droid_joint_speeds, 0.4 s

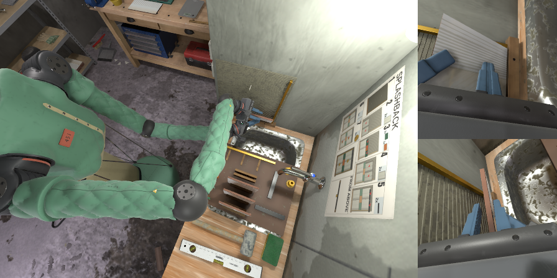R joints 89 13 -112 85 34 -70 -47, 960 69 169, 78 -13 -61, -45 -80 -39, 24. L joints 20 -6 -17 85 -60 -41 147, 962 73 97, 96 27 -11, -11 -3 -99, 0. Torso joints 866. Base. Camera 735 -379 1053, -5 38 -93, 99 -12 -10

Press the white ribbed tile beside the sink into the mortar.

[0.07, 0.07, 0.03, 0.14, 0.03, -0.07, -0.01, 0.78, 0.00, 0.00, 0.00, 0.00, 0.00, 0.00, 0.00, 1.00, 0.000, 0.000, 0.000, 0.000]
